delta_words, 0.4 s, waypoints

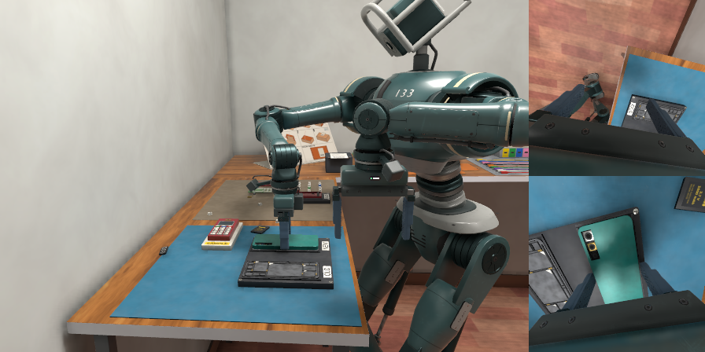R 40 394 959, 0 100 -1, 11 1 99, 80. L 186 279 695, 0 100 0, -99 0 12, 110. Base. Camera 429, -1 23 97, 100 4 0

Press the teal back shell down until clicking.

R left 1 up 11 ccw 1 L tipaway 0 B500500500
